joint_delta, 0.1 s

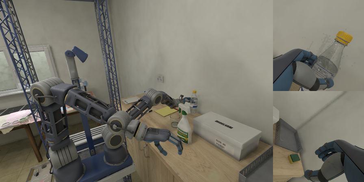R joints -14 7 32 113 -17 -6 11, 584 269 1188, 34 37 -87, 55 67 50, 44, tips 12 11 104, 17 67 105, 3 68 105, -11 67 102. L joints 93 57 -19 72 -28 -38 117, 107 927 1056, 63 76 -19, 76 -64 -6, 47, tips 15 -10 105, 17 -70 105, 3 -70 106, -11 -69 102. Torso joints 524. Camera 882 20 1540, -87 39 -30, 43 90 -9

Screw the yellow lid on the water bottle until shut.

R500500499500500500500499t500500500i500500500m500500500r500500500 L503541505447511514496485t503459486i500526495m501513497r500506500
